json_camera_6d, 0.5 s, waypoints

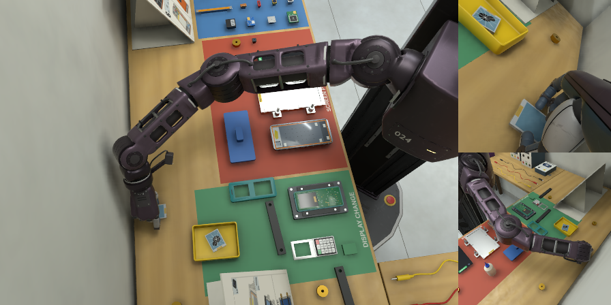R -181 153 907, 4 37 93, 15 92 -37, 19, tips 14 16 91, 14 60 92, 5 36 55, -8 33 49, -17 34 44. Base. Camera 901, -1 -37 -93
{"arm": {"position": [-0.181, 0.153, 0.907], "rotation": [0.987, -0.158, 0.017, 0.153, 0.915, -0.373], "gripper": 0.019, "thumb": [0.014, 0.016, 0.091], "index": [0.014, 0.060, 0.092], "middle": [0.005, 0.036, 0.055], "ring": [-0.008, 0.033, 0.049], "little": [-0.017, 0.034, 0.044]}, "base": [0.000, 0.000, 0.000]}

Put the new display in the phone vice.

{"arm": {"position": [-0.181, 0.140, 0.877], "rotation": [0.987, -0.158, 0.018, 0.153, 0.915, -0.374], "gripper": 0.005, "thumb": [0.014, 0.023, 0.089], "index": [0.015, 0.051, 0.089], "middle": [0.005, 0.037, 0.053], "ring": [-0.009, 0.035, 0.048], "little": [-0.018, 0.035, 0.043]}, "base": [0.000, 0.000, 0.000]}
